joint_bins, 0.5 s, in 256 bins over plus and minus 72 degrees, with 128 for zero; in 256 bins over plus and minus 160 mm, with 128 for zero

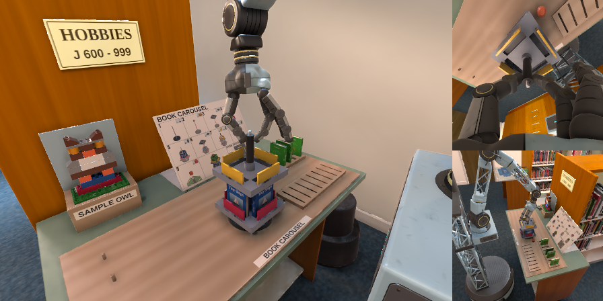R joints -24 15 -31 125 18 53 123, 509 7 277, -16 14 -98, -79 -62 4, 15, tips 0 -20 175, 30 95 176, 0 18 177, -30 95 176. Torso joints 550. Camera 183 450 499, 62 -66 -43, -74 -67 -5

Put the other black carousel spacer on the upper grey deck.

128 128 128 128 128 128 128 32 128 112 133 128 128 128 128 151 137 128 128 128 128
